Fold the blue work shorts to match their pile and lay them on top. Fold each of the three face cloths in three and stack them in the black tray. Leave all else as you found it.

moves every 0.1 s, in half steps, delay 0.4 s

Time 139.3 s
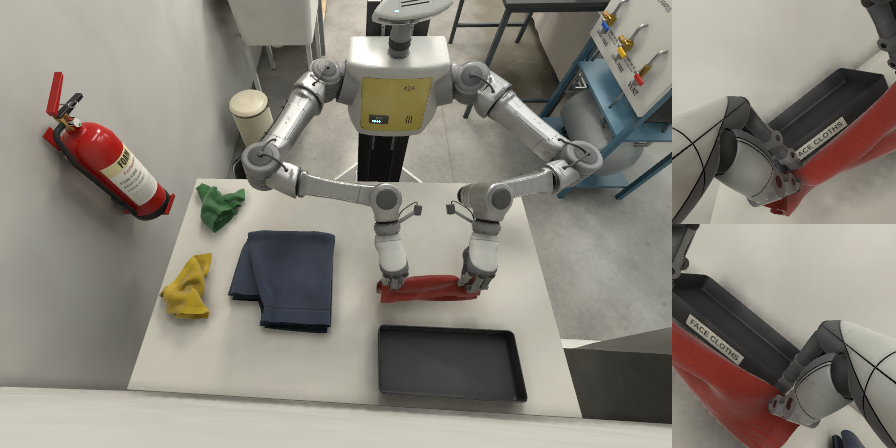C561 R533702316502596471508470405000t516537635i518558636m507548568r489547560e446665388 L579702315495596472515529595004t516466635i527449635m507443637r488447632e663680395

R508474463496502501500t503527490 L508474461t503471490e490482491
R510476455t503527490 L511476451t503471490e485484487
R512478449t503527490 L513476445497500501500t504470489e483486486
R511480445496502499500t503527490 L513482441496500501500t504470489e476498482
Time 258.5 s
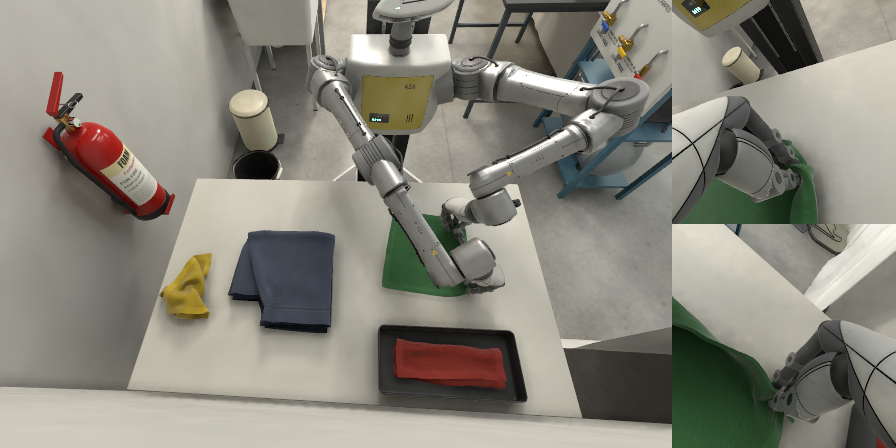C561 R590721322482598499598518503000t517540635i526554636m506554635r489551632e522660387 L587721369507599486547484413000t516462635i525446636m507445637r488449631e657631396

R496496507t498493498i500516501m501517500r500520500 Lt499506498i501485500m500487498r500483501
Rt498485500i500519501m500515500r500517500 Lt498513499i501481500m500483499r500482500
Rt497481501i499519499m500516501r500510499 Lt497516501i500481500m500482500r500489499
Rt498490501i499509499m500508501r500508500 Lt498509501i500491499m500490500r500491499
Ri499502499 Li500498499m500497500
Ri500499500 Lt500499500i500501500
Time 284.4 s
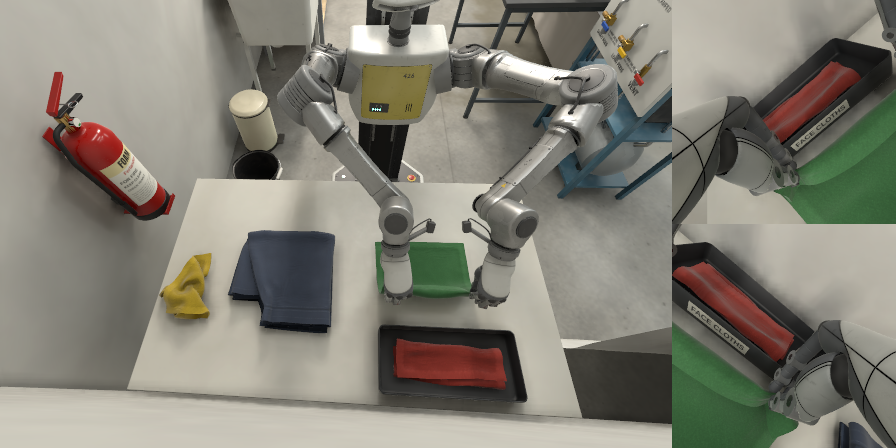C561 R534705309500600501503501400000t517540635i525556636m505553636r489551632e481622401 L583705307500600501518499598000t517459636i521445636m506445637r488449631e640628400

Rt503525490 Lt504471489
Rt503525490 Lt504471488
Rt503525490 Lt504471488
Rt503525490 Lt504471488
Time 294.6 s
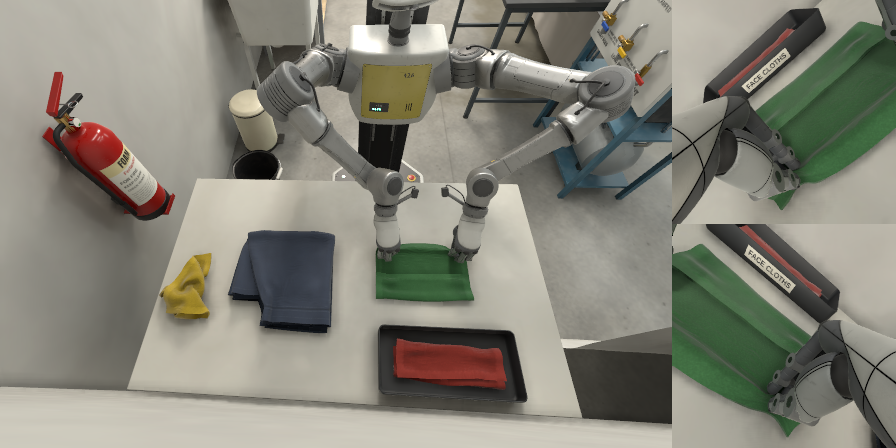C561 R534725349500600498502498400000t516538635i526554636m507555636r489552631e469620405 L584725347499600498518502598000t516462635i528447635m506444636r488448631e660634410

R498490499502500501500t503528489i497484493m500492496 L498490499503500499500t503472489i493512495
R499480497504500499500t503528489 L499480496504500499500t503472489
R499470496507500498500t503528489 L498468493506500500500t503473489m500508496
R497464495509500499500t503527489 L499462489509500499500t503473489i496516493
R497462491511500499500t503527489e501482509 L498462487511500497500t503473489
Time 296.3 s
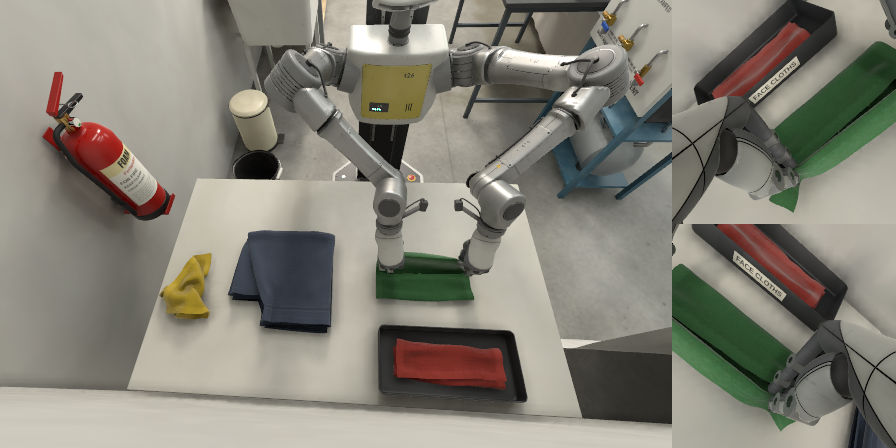C561 R533710335502596528502528404000t516538635i525554636m507554636r489552631e475617404 L583710332501596528518472594000t517460635i521443636m506446635r488448631e641621404

R496518472521500500500t503528489 L497520470520500498500t503474490i500518493
R496522473519500500500t503528489 L498522474520500498500t503474490
R497522478515500499500t503528489 L498522480515500499500t503473490
R496520486511500499500t503528489 L498518487511500497500t503473489
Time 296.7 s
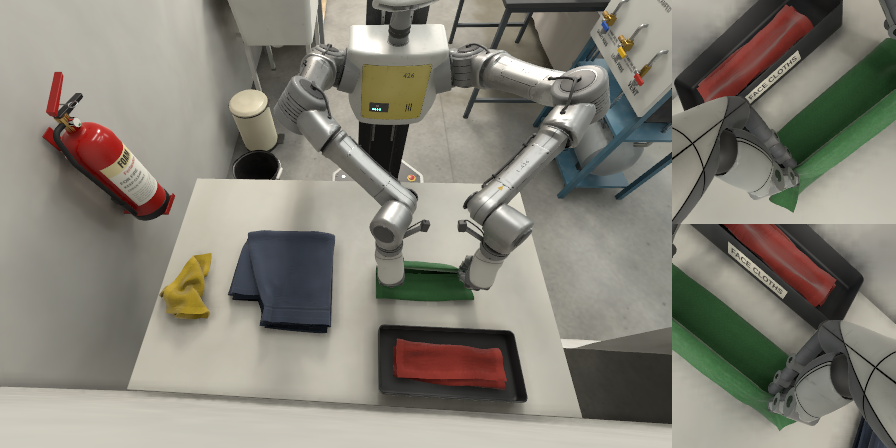C561 R533712328503590543503543410000t516538635i525554636m507554635r489552631e479631398 L582712325502590543518458589000t517460635i521443636m506446635r488448631e632629396

R497512495506500500500t503528489 L500510494507500498500t503473489
Rt503528489 Lt503473489
Rt503528489 Lt503473489
Rt503528489 Lt503473489
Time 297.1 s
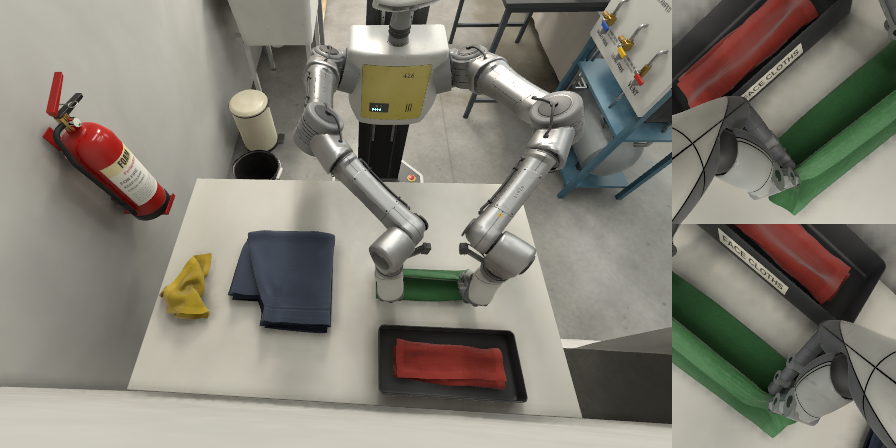C561 R532717322504584554504554416000t516538635i525554636m507554635r489552631e488643395 L582717320503584554518446583000t517460635i519443636m506447635r488448631e623638391

Rt503528489 L499498502t503473489
Rt503527490i497485494 Lt503474489
Rt502519493i499493497m500499498r500505501 L499498502t502482493i504512496m500499499r500495501
R497496501t500502497i500511501m500511500r500516501 L499496502t500499497i505497499m500488500r500487501
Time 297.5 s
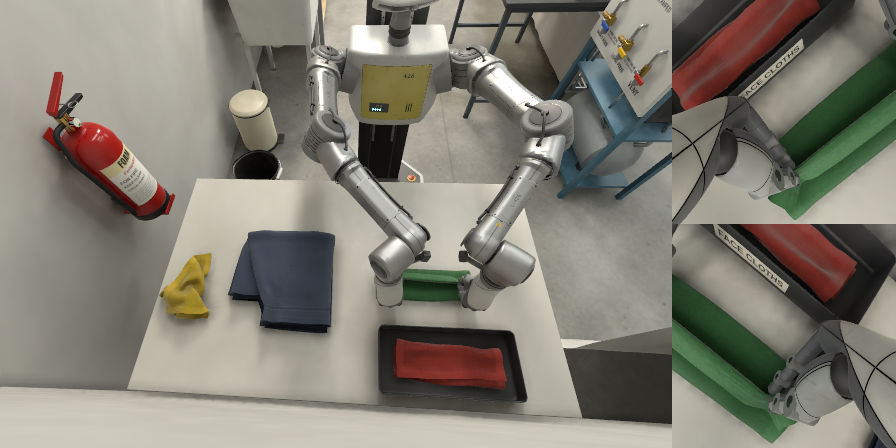C561 R532718322504583556504556417000t516538635i525554636m507554635r489552631e490645394 L582718319503583556517444581000t517460635i519443636m506447635r488448631e622640390

R497494501t498490499i498520501m500518500r500519500 L498494499498500499500t498511499i503489499m500486500r501484500
R497494501497500501500t498486500i498516499m500517500r500512499 L498494499t498514500i502481500m500483501r500483500
R499496502i498512499r500509499 L497494501497500501500t498512501i501484500e488500498
R499496502498500499500t499496500i499505499m500503500 L497494501t499504500i501493499m500495500e488502498
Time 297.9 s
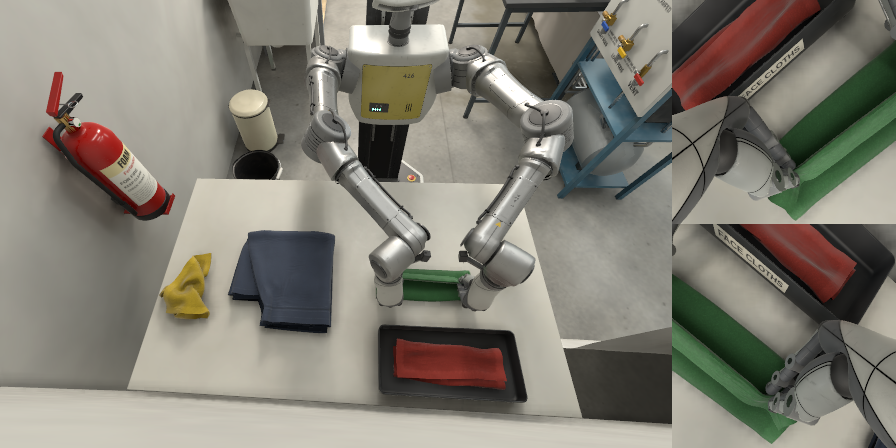C561 R532718322504583556504556417000t517540635i527554636m507556635r489555632e490645394 L582718319503583556517445581000t517460635i522443636m506445635r488445631e622640390

Ri500501500r500503500 Li500500499
Li500501500
R499498504
hold
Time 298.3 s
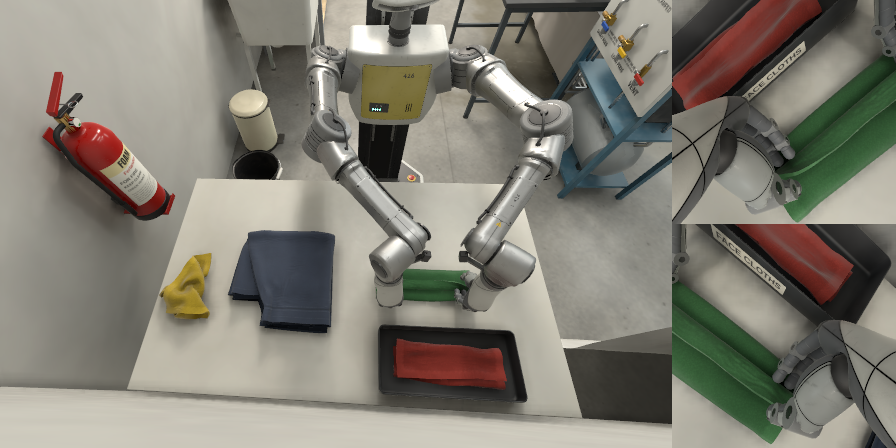C561 R532717321503584555503555416030t515528634i525574635m507574635r489573631e490645394 L582717318503584555517446582031t515472634i525425636m506426636r488426632e621639390

hold
hold
hold
R498494499496500501500 L499494497496500499500
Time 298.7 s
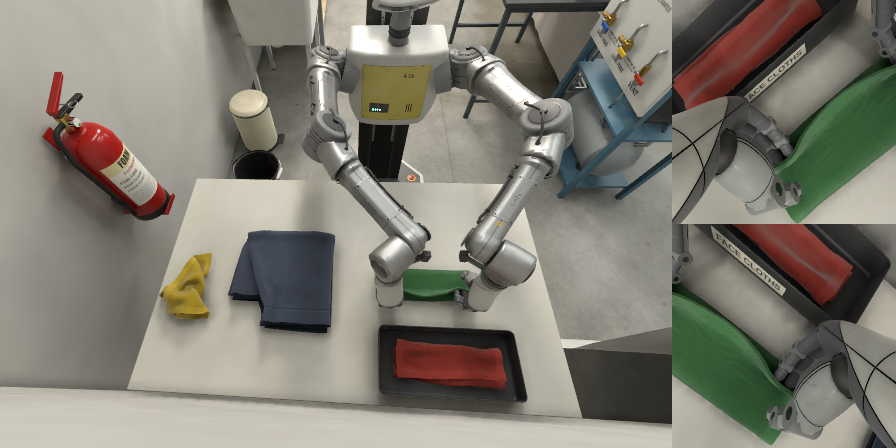C561 R532717321504584555503555416030t515528634i525573635m507574635r489574631e490645394 L582717318503584555517446582030t515473634i525426635m506427635r488426632e621639390

R498490493491500501500 L499490491492500499500
R496484486487500500500e508494501 L499486485487500500500
R497482484485500500500 L499482485485500501500
R497476489481500500500 L497476489480500502500
R497474495479500502500 L498472493479500502500
R496470499476500503500 L499470497477500501500
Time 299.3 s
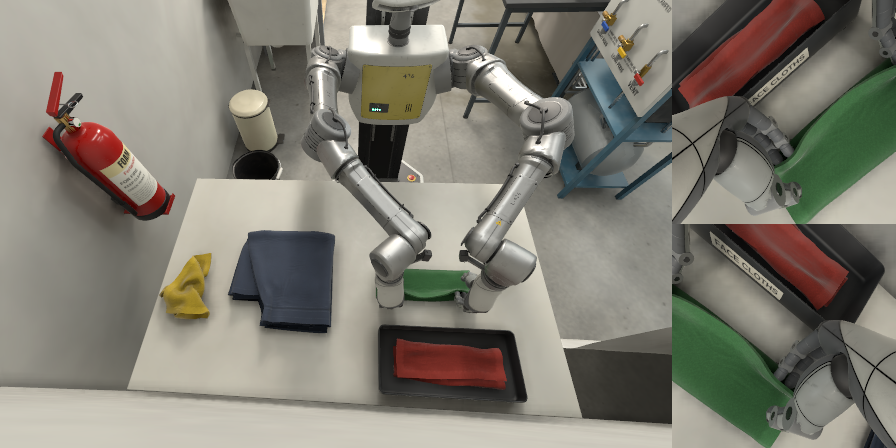C561 R532716319503586552503551414030t515528634i525573635m507574635r489574631e490644394 L582716316503586552517449584030t515473634i525426635m506427635r488426632e621638390

R497470501477500501500 L500470500477500501500
R499470502477500501500 L499470502477500501500
R499472504479500502500 L499472504479500502500
R499476504483500501500 L499476504483500501500
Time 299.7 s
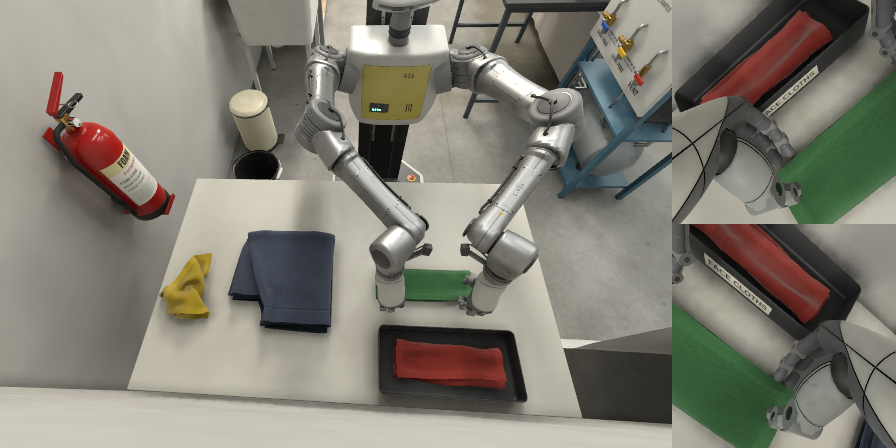C561 R532711316502593538503538407030t515528634i525573635m507574635r489574631e485635397 L582711313503592538518462591030t515473634i525426635m506427635r488426632e626632394

R499482504487500500500e497478510 L498482506487500502500e505482510
R497490503492500499500 L499490504
hold
hold
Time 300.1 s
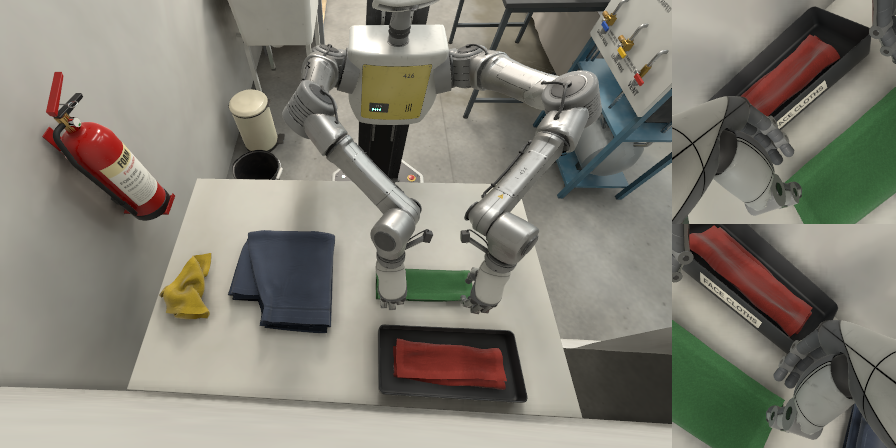C561 R532706315501597524503524403030t515528634i525573635m507574635r489574631e481626400 L582706312502597524518476595030t515473634i525426635m506427635r488426632e631625398

hold
hold
hold
hold
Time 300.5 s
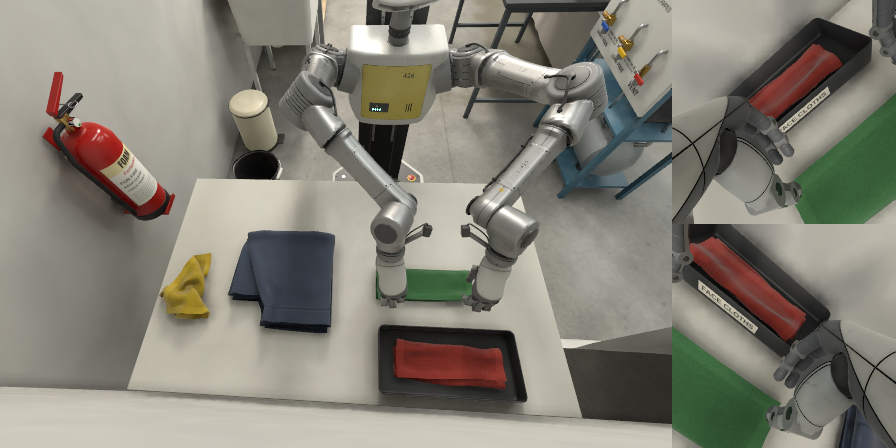C561 R532705315501598520503520402030t515528634i525573635m507574635r489574631e481623401 L581705312501598521518479596030t515473634i525426635m506427635r488426632e632623399

L499498504
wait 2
R501498515489500501500t500498500i500503500m500502500r500502500 L501498517489500501500t500502500i500498500m500497500r500498500
R505498529479498500500t499495500i500505500m500505500r500505500 L500498532479498502500t499505500i500495500m500495500r500495500
R509500545468498500500 L501500549470498503500e550480533
R508508555465498499500e467472519 L500508559465500504500e575514528
R510520556466496500500e441512502 L498520558465502505500
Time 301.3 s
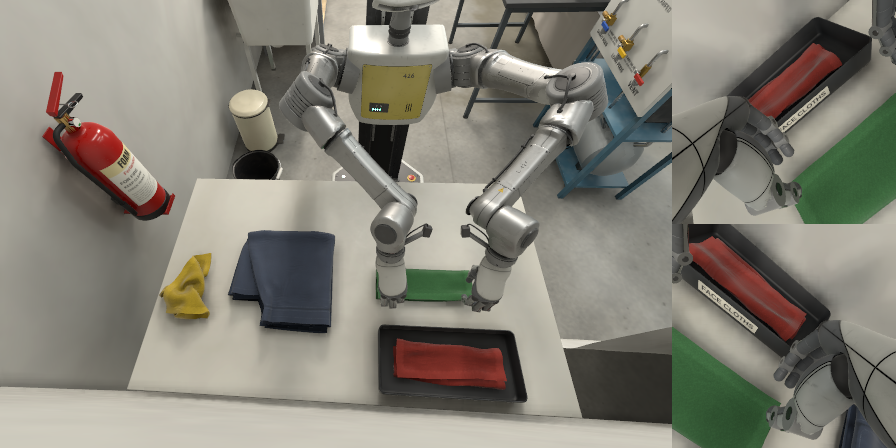C561 R532705315501598520503520402030t515528634i525573635m507574635r489574631e480622402 L581705313501598521518479596030t515473634i525426635m506427635r488425632e633622400

R508528547467496498500e430544488 L496526551467502506500
R506530533473498498500e450550484 L496532539473500504500
R505532525482498496500e469546484 L497532528482500505500
R501538515490500497500 L499540516491500503500
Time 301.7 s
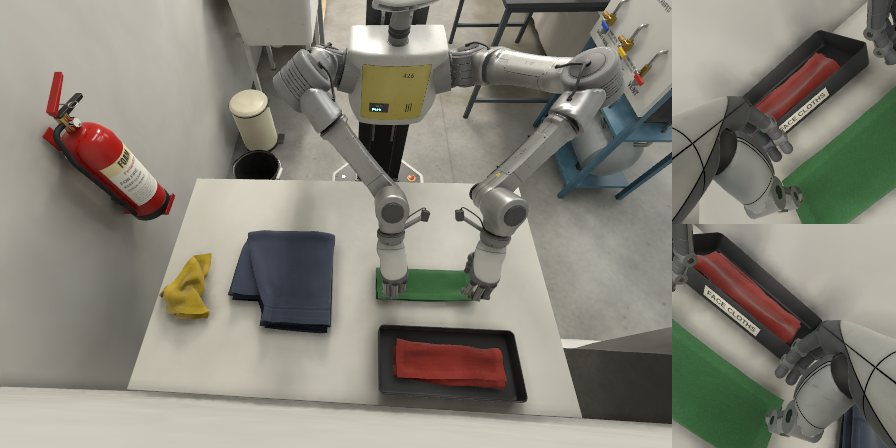C561 R533706323500600498504498400039t514523634i525578635m507579635r489579631e474615406 L582706321500600499518501598040t514477634i525421635m506422635r488421632e647622407

R500548506496500499500 L500548506
R497548501 L499550502
R498542499 L500542500
R497528501 L499530502
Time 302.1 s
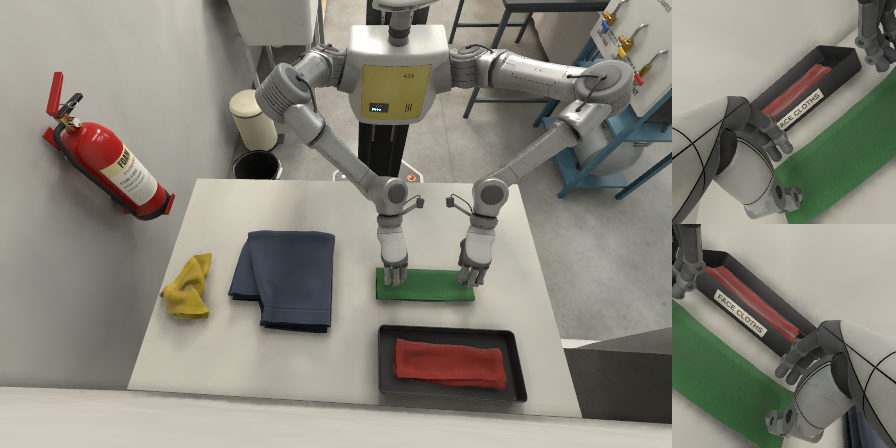C561 R535713329501598481506481402039t514523634i525578635m507579635r489579631e466623404 L581712328497598482518519597040t514477634i525421635m506422635r488421632e656633408

R499518504 L499518502e494512492
R499510504 L499508502
hold
L499500502
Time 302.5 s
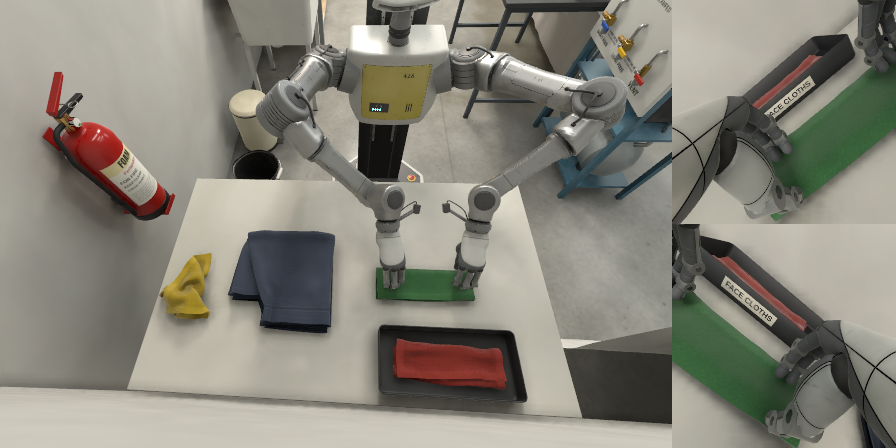C561 R535722329501598481506481402039t514523634i525578635m507579635r489579631e466631401 L581722328497598481518519597040t514477634i525421635m506422635r488421632e656640405

hold
hold
hold
hold
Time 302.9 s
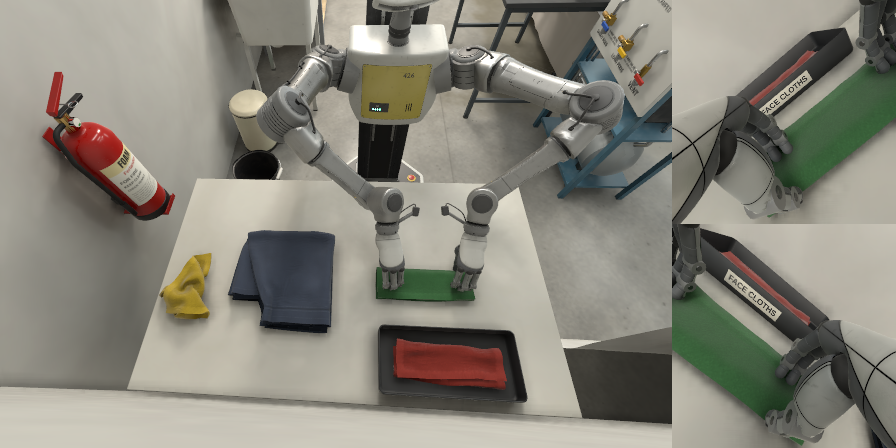C561 R535724329501598481506481402039t514523634i525578635m507579635r489579631e466632400 L581724328496598481518519597040t514477634i525421635m506422635r488421632e656640405

Rt500499501
L498500499m501499500
hold
Rt500498500
hold
Lm500500501
Rt500501500i500499500m500499500r500498500 Lt500499500i500501500m499501500r500503500
R498504499t501504500i500495500m500496500r500495500 L498500499t501496500i500504500m499505500r500506500
R499504497 L499502497m500505500
R499504496t501504500i500495500m500495500r500495500 L497502495t501496500i500504500m500505500r500506500
R499504496t501504500i500495500m500495500r500495500e509502497 Lt501497500i500505500m500505500r500506500
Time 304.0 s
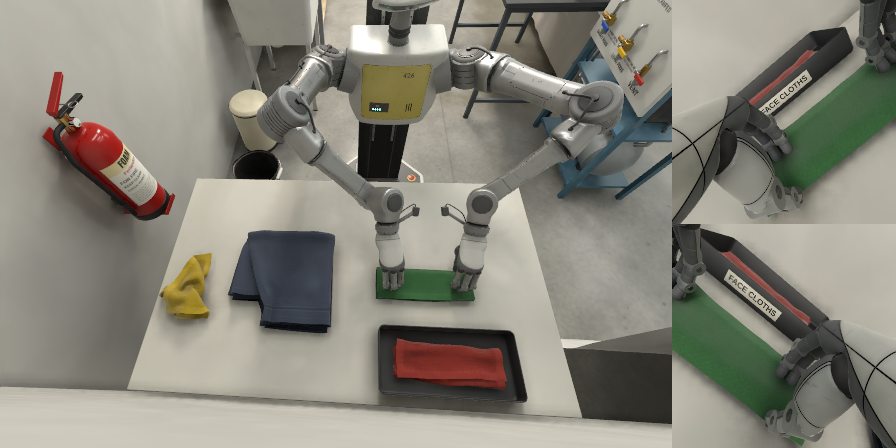C561 R535724329501598481506481402039t514523634i525578635m507579635r489579631e466632400 L581724328496598481518519597040t514477634i525421635m507421635r488421632e656640405

R499502496i500495500m500495500r500495500e509502497 L497500497t500497500m500505500r500506500
R499502496t501503500i500495500m500495500r500495500 L499500497t501497500i500505500m500505500r500506500
R497502495t501504500i500495500m500495500r500495500 L497502495t501496500i500505500m500505500r500506500
R497502495i500494500m500495500r500495500 L497500495t501496500i500505500m500505500r500506499
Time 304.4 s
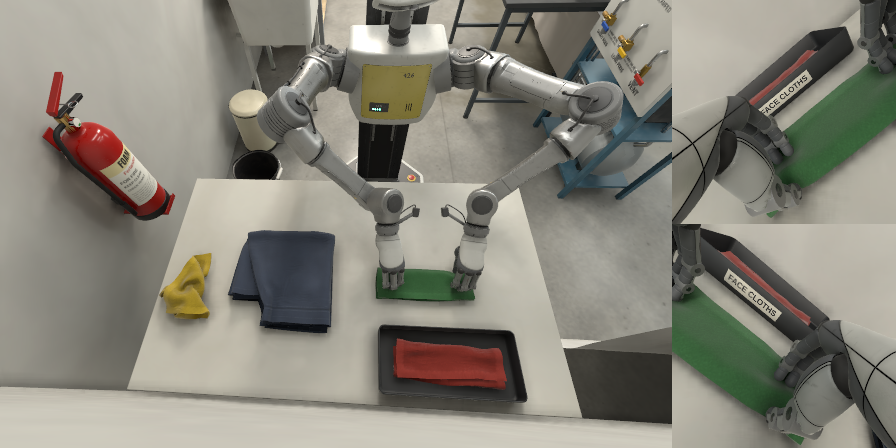C561 R535724329501598481506481402030t515528634i525573635m507574635r489573631e466632400 L581724327497598481518519597031t515473634i525426635m506427635r488428632e655640404

R497502495t501504500i500494500m500495500r500495500 Lt501496500i500505500m500506500r500506499
R497502495t501505500i500494500m500495500r500495500 L499502497t501495500i500505500m500506500r500506500
Ri500493500m500495500r500495500 L499502496t501495500i500506500m500506500r500505500
R497504495t501506500i500493500m500494500r500494500 L497502495t501494500i500506500m500506500r500505500
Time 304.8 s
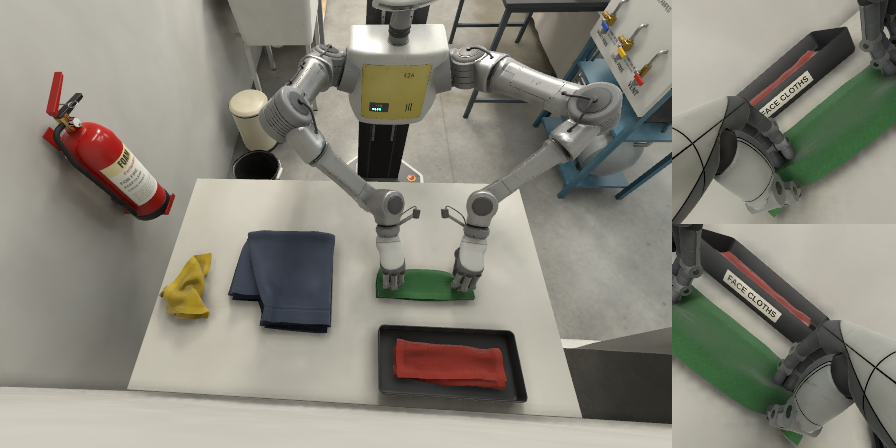C561 R535724327501598481506481402021t515530634i525568636m507569635r489567631e467632400 L581724326497598481518519596023t515471634i525431636m506432636r488436632e655640404

R497504495t501507500i500492499m499494500r500494500 L497502495t501493500i500507500m500506500r500506500
R497504495t501503499i499491498m499493499r500494500 Lt501497499i500508499m500507499r500506500
Rm500493499r500494499 Li500508499m500508499
Ri499497499m500493499r500495499 L500506500t501494499m500503499
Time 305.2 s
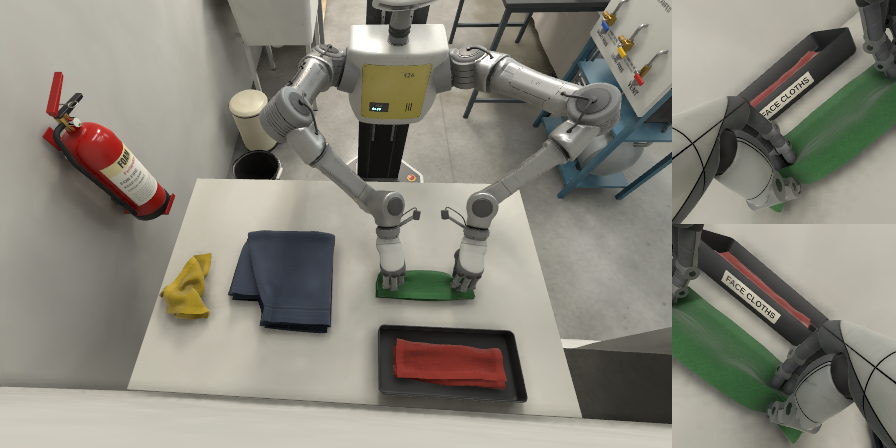C561 R535724326501598481506481402015t515532635i525562637m507564636r489561632e467632400 L581724325496598481518519596015t515468635i525437636m507438636r488442632e654640403

Rm500493499 Lt502483496i498507497m500504497
Rt501511498i499495498m499497498 Lt503474493i497510495m499506496
Rt502520495i498490496m499495496 Lt504469489i496514493m499509495
Rt503528491i497485494m499493495 Lt504470490
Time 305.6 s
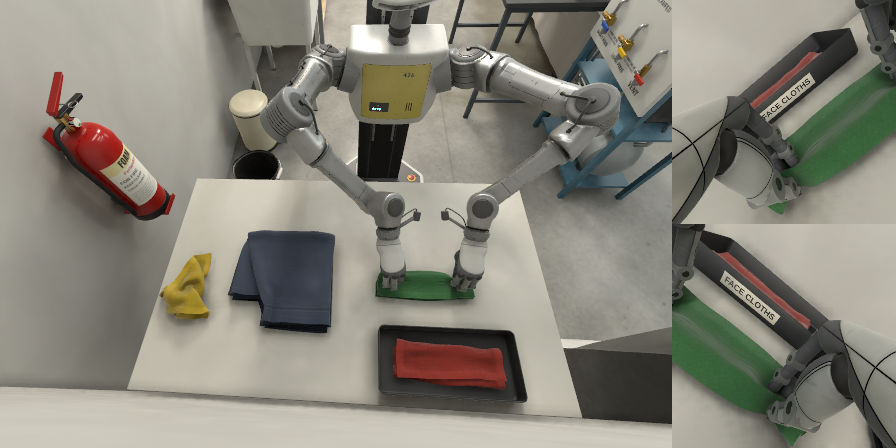C561 R536724325501598481506481402011t515530635i525556636m507558637r489554632e467632400 L581724324496598481518519596012t515471635i526443637m507442637r488448632e654640403

Rt503528491i496485494m500492496 Lt503471490
R497504501t503526491 Lt503472490
Rt503526491 Lt503472490
R497502501t503527491m499491496 L500502500t503472490i498515494
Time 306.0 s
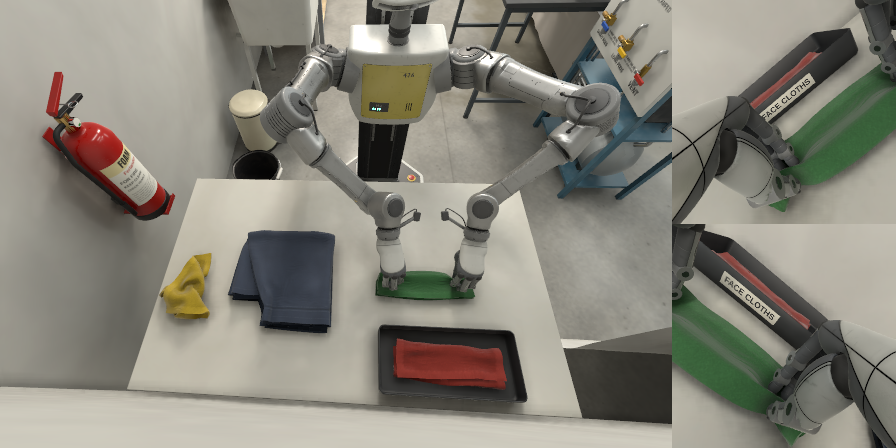C561 R536724325501598481506480402008t516532635i526555636m506558636r489553632e467632400 L580724324496598481518519596009t516467635i525442636m506441636r488448632e654640403

R497494501499500502500t503526491 L500494500t503472490
R498480499t503527491i497485494m499490496 L500482500499500497500t503472490
R498466499497500503500t503526491 L498466499495500496500t503472490
R498454499495502503500t503527491e510470509 L499452497t503472490
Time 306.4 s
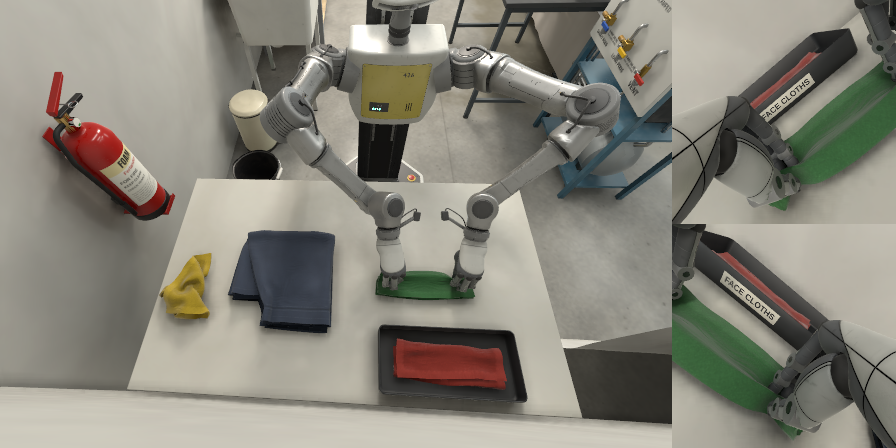C561 R536724325501598481506480402006t516534635i525554636m507558636r489553632e467632400 L580724324496598481518519596008t516466635i524442636m506441636r488448632e654640403

R498446499495502503500t503528490m499489495 L499444497494500498500t503472490
R499442497495500503500t503528490 L499442496494500498500t503472490e491464508
R497442495495500503500t503528490r500499500 L498444493494500498500t503472490e488468505
R498444493t503528490 L497444491496500499500t503472490
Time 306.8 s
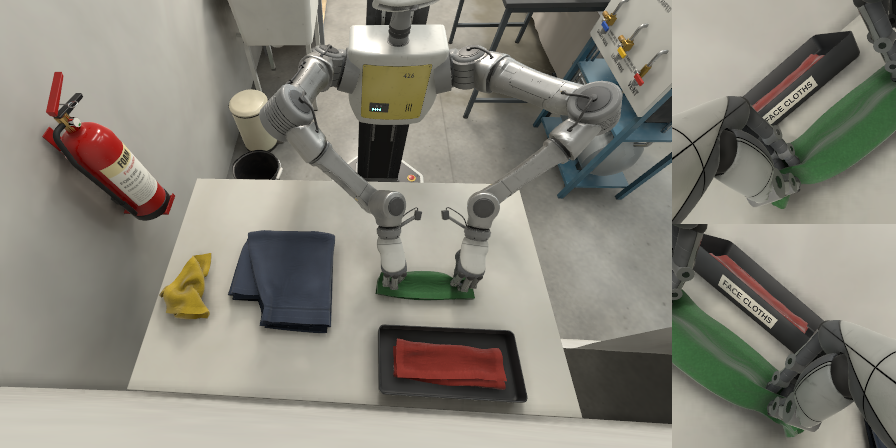C561 R535720325500598479507479402004t516534635i528551635m507558637r489553632e468628401 L580720323498598479518521596008t516466635i526443636m507441636r488448632e654637404

R498446493496500501500t503528490 L497444491496500499500t503473490
R499444491495500503500t503528490 L499444491494500498500t503473490
R497444491495500503500t503528490e508472513 L499444491494500498500t503473490
R497444489496502501500t503528490e508472513 L497444489t503473490
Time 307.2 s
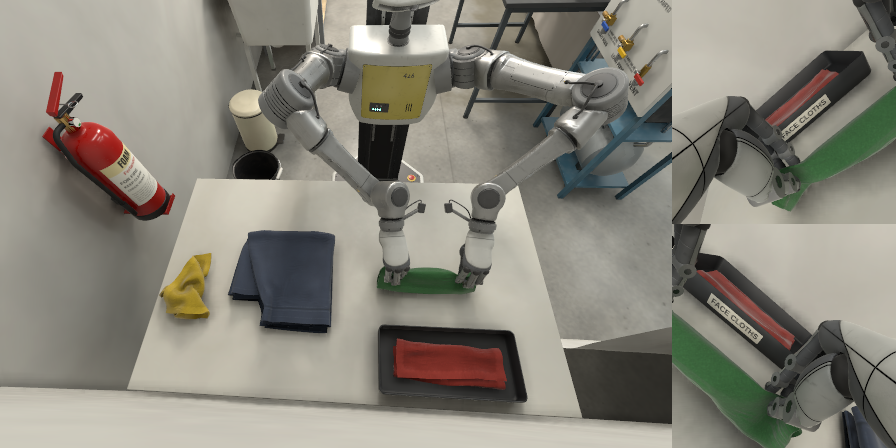C561 R535710324498597476506476403004t516534635i529551635m506557637r489552632e468622403 L581710322499597476518524595007t516465635i526443636m507441636r488448632e653631406

R497446489494502498500t503528490e507478511 L497444489496502501500t503473490
R498446487t503528490 L497446489494502500500t503473490
R496450486496500499500t503528490 L500450487t503473490
R497452489496500499500t503528490 L497454489496500501500t503473490e488480505
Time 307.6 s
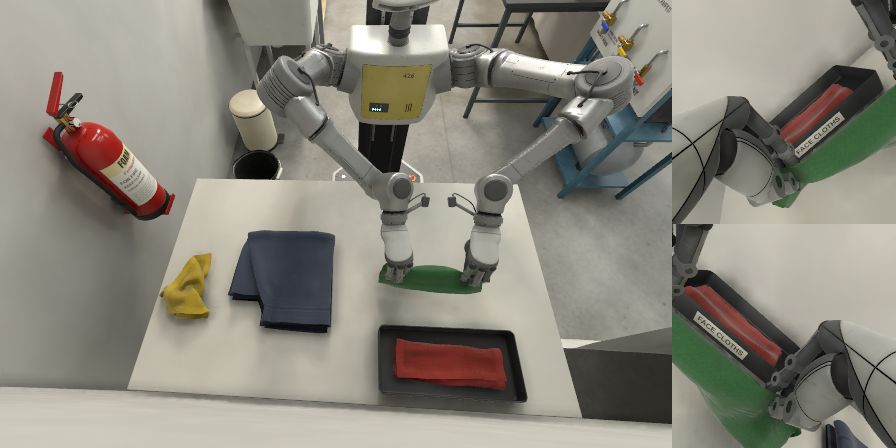C561 R535697321497596473506473404004t516534635i529551635m506557637r489552632e469614407 L580697319500596473519527595007t516465635i526443636m507441636r488448632e652625409

R497464491496500499500t503528490 L497462491t503473490
R497474495t503528490 L497472495497502501500t503473490
R499484497498500499500t503528490 Lt503473490
Rt503528490 Lt503473490
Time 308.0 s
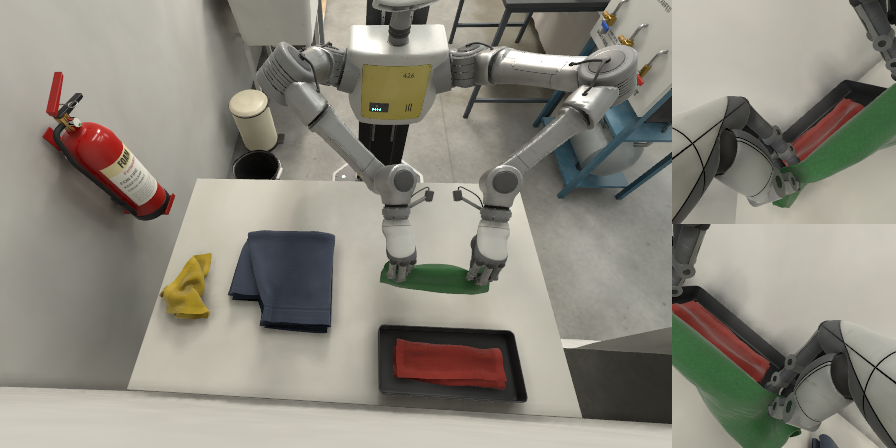C561 R535687318498596471505471405004t516534635i529551635m506557637r489552632e470610410 L580687316499596471519529594007t516465635i526443636m507441636r488448632e651620411

Rt503528491 Lt503473490
Rt503528491 Lt503473490
Rt503528490 Lt503473490
Rt503528490 Lt503473490
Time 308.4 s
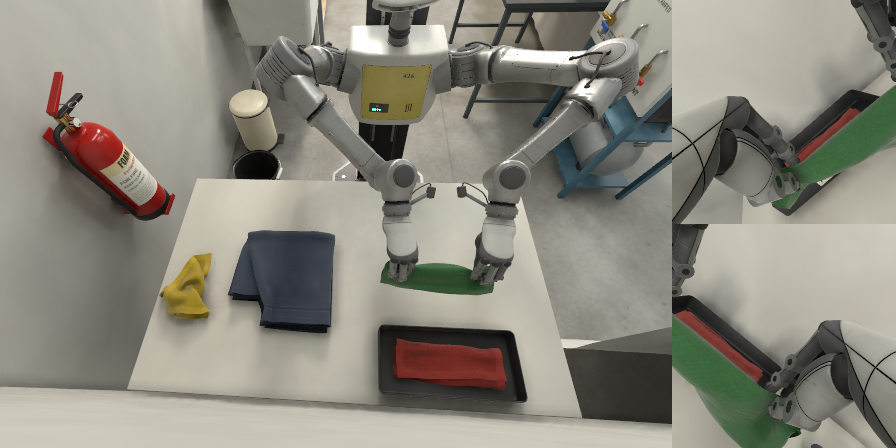C561 R535682316498595469505469405004t516534635i529551635m506557637r489552632e470609411 L580683314498595469520531593007t516465635i526443636m507441636r488448632e651619411

Rt503528490 Lt503473490 B505504500
Rt503528490 Lt503473490 B515511502
Rt503528490 Lt503473490 B527520503
Rt503528490 Lt503473490 B533525504
Rt503528490 Lt503473490 B532524503
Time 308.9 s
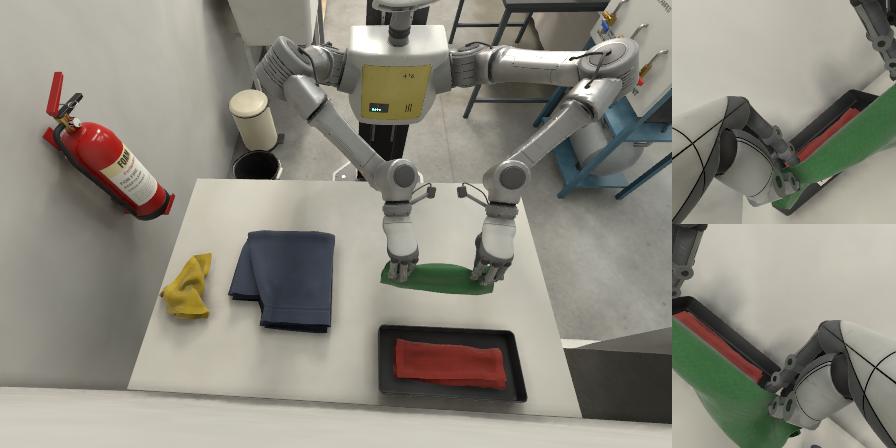C561 R535682316498595469505469405004t516535635i529552635m506558637r489552632e470609410 L580683314498595469520531593007t516465635i526443636m507441636r488448632e652619411

Rt503528490 Lt503473490 B522516502
Rt503528490 Lt503473490
Rt503528490 L489484515t503473490
Rt503528490 Lt503473490
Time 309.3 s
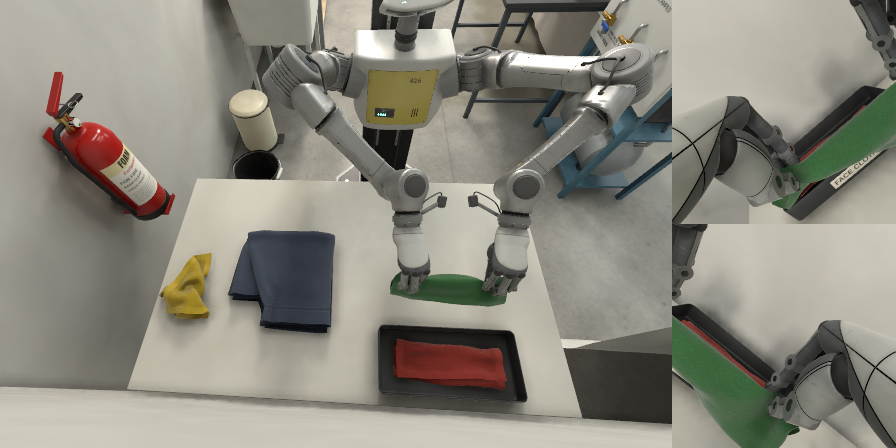C561 R544683304499595470506470405004t516535635i529552635m506558637r489552632e479610397 L589683303498595469519530593007t516465635i526443636m507441636r488448632e660619399

Rt503528490 Lt503473490
Rt503528490 Lt503473490
Rt503528490 Lt503473490
R499498504t503528490 Lt503473490
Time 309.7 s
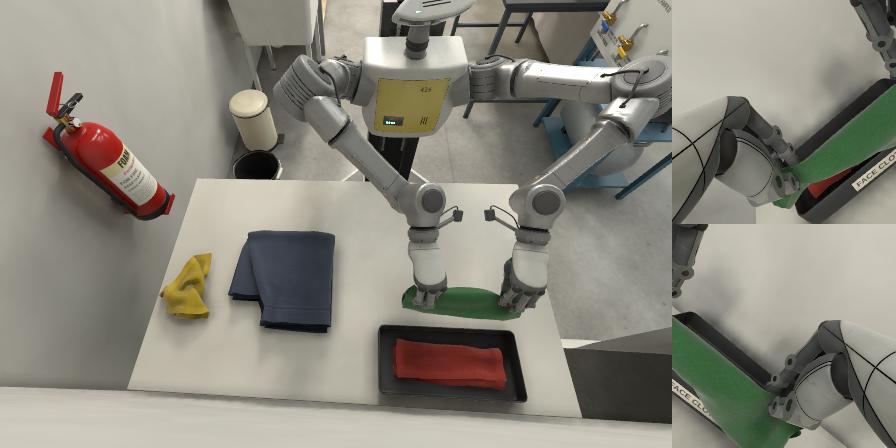C561 R546682302499595469506469405004t516535635i529552635m506558637r489552632e480609395 L591682300498595469519531593007t516465635i526443636m507441637r488448632e662618398

Rt503528490 Lt503473490
Rt503528490 Lt503473490
Rt503528490 Lt503473490
Rt503528490 Lt503473490
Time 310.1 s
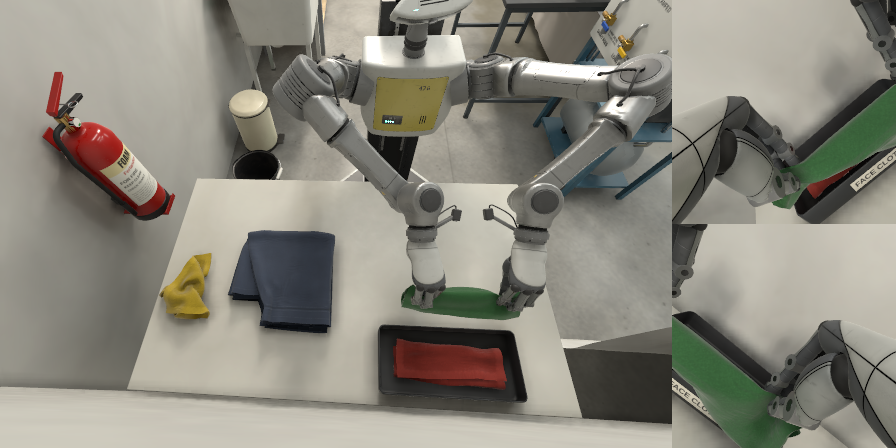C561 R547683301499595469506470405004t516535635i529552635m506558637r489552632e481609395 L592683299498595469519530593007t516465635i526443636m507441636r488448632e662619397

R497498495t503528490 L497498495t503473490
R496496486t503528490 L495496488t503473490
R494498473498500499500t503528490 L493496477t503473490
R492498460t503528490 L494498467t503473490
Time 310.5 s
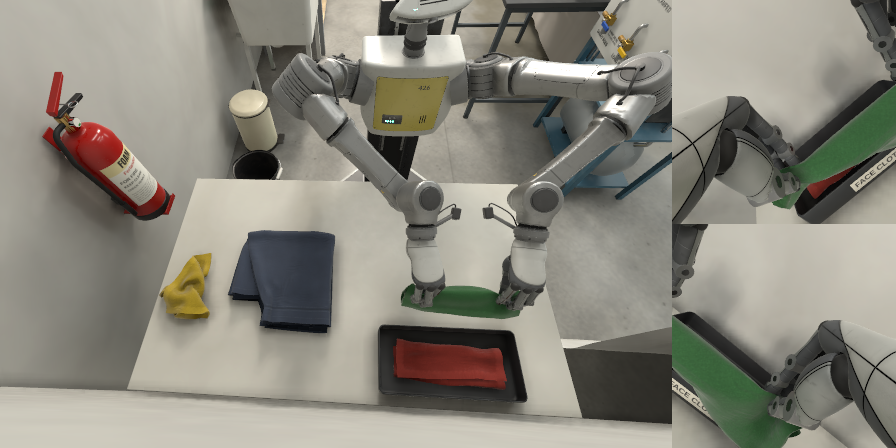C561 R547682301499595469506469405004t516535635i529552635m506558637r489552632e481609395 L592682300498595469519531593007t516465635i526443636m507441636r488448632e662619397

R491500451496502501500t503528490 L492498460498500499500t503473490
R491498449t503528490e523526480 L491498455t503473490
R491498449496500501500t503528490e525526481 L491496455t503473490
R491496449496500499500t503528490e523530480 L493498456497502501500t503473490
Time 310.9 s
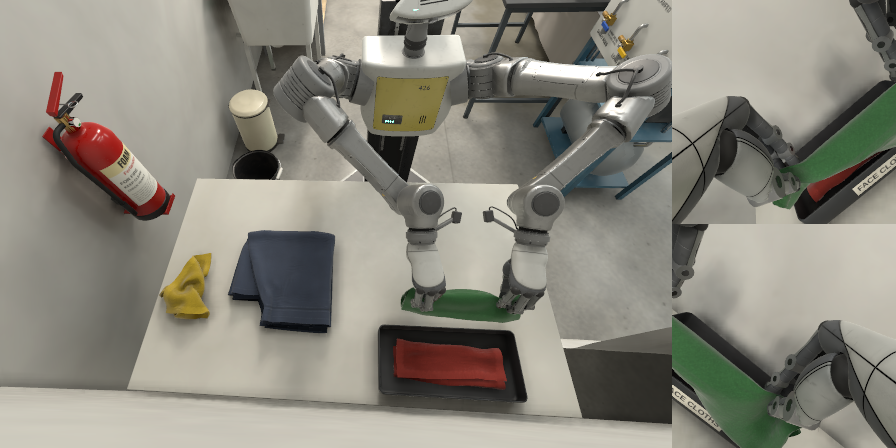C561 R546682298499595469506469405004t516535635i529552635m506558637r489552632e481611394 L591682297498595469519530593007t516465635i526443636m507441636r488448632e660619396

R493500449494500500500t503528490e524536478 L494498458t503473490
R493500449t503528490 L494498458496500499500t503473490
R495500450494500500500t503528490 L494498458t503473490
R493502449t503528490 L494502458t503473490e462516475
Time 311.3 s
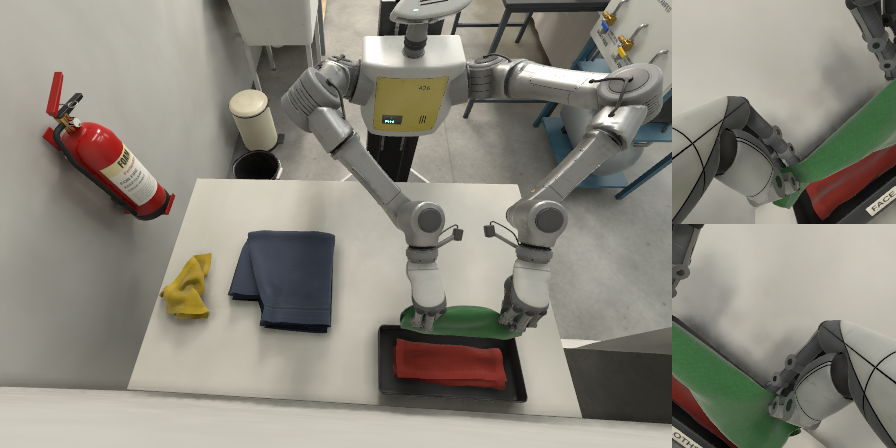C561 R545683286498594467505467406004t516535635i529552635m506558637r489552632e486616390 L590683286498595469519531593007t516465635i526443636m507441636r488448632e653621391

R495510450494500500500t503528490 L495510456497500501500t503473490e462524473
R494520448494502500500t503528490 L495518456496500501500t503473490e463532471
R495528450494500500500t503528490m499488494 L496528459t503473490
R496534455494500500500t503528490 L498532461t503473490
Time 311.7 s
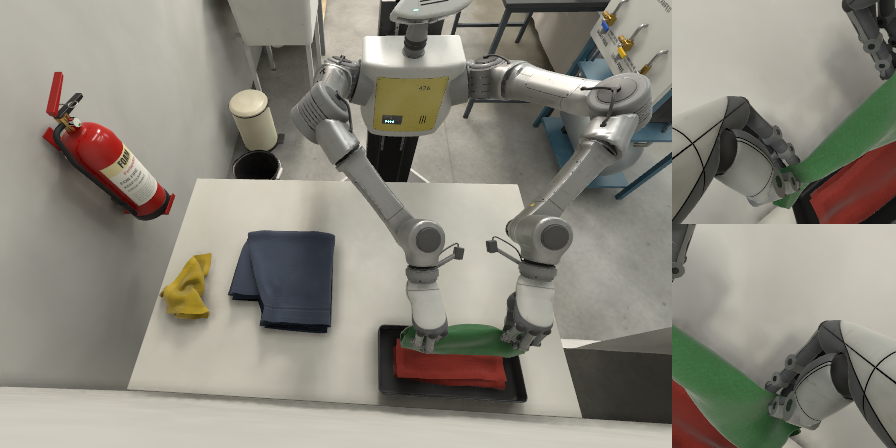C561 R544683275498594465505465407004t516535635i529552635m506558637r489552632e491623386 L589683277498595468519532593007t516465635i526442636m507441637r488448632e647623386

R496536467492500499500t503528490 L498538472t503473490
R496540480t503528490 L497538484t503473490
R497542491494500500500t503528490 L498540493t503473490
R497544497t503528490e512544489 L499542497t503473490
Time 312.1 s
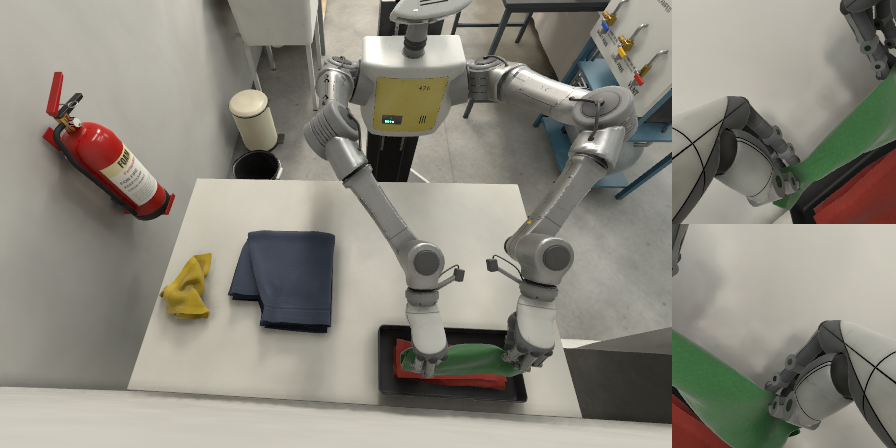C561 R543688264498593462505462408004t516535635i529552635m506558637r489552632e497633381 L588688268498594467519533592007t516465635i526442636m507441637r488448632e641629382

R498542499t503528490 L500540500t503473490
R499532502498500499500t503528490 L499534502t503473490
R499520504t503528490 L499520502t503473490
R496506505t503528490 Lt503473490
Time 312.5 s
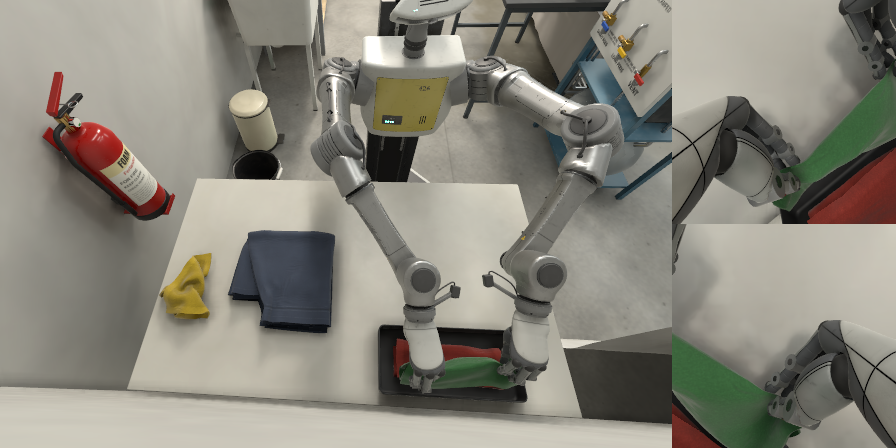C561 R543696259498591459505459409004t516535635i529552635m505557637r489552632e498642379 L588696264498594466519533592007t516465635i526442636m507441637r488448632e640637379

Rt503528490 L499498504t503473490
Rt503528490 Lt503473490
Rt503528490 Lt503473490
Rt503528490 Lt503473490
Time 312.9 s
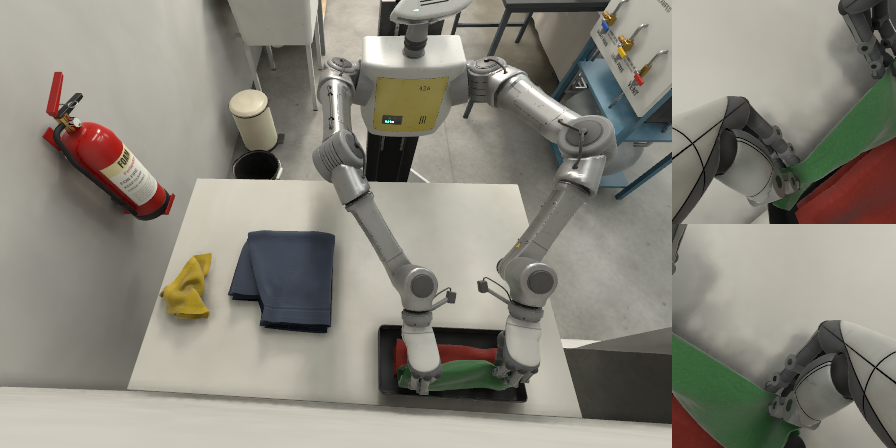C561 R543703258498591458505458409004t516535635i529552635m505557637r489552632e498646378 L588703263498594466519533592007t516465635i526442636m507441637r488448632e640641378

Rt503528490 Lt503473490
Rt503528490 Lt503473490
R498500506t503528490 L499498504t503473490
R498502508t503528490 L501502504t503473490
R498506514502500501500t503528490 L500506506t503473490
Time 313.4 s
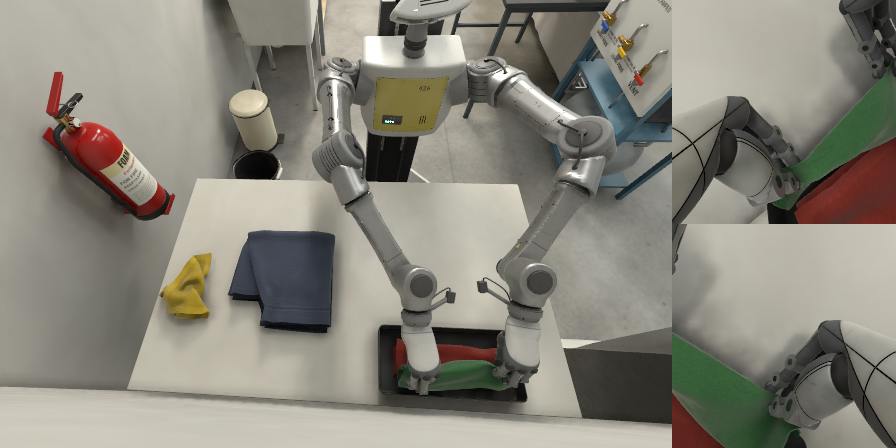C561 R543703258498591458505458409004t516535635i529552635m505557637r489552632e498646378 L588703263498594466519533592007t516465635i526442636m507441637r488448632e641641378

R498510518t503528490 L499510508502500501500t503473490
R500514521504500499500t503528490 L499514510t503473490
R499516523506500500500t503528490 L498516512504500499500t503473490
R498516525506500500500t503528490 L500516515t503473490e489502494
R500516527507500498500t503528490 L498514514504502499500t503473490e489500496
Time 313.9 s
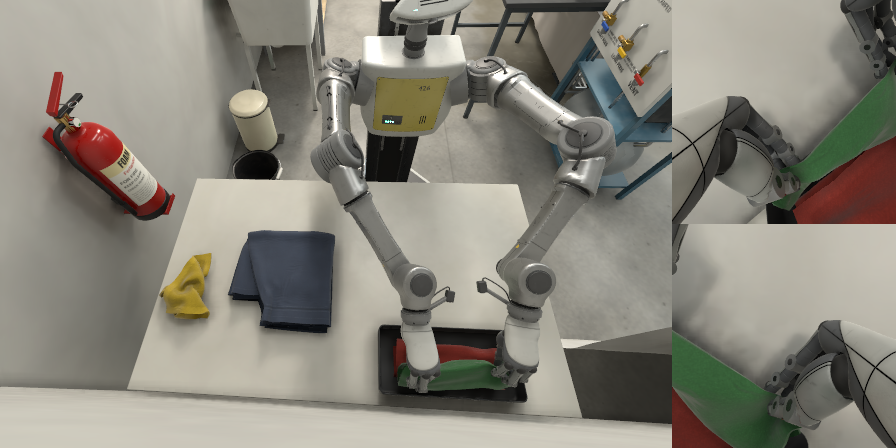C561 R543704260497591459505459409004t516535635i529552635m505557637r489552632e497645379 L588704264498594466519533592007t516465635i526442636m507441637r488448632e641641378

R498516527509500499500t503528490 L499516516t503473490
R500516525508500501500t503528490 L499516516504500499500t503473490
R500516525508500501500t503528490 L501516517504500499500t503473490
R500516525511500499500t503528490 L499514516504500499500t503473490
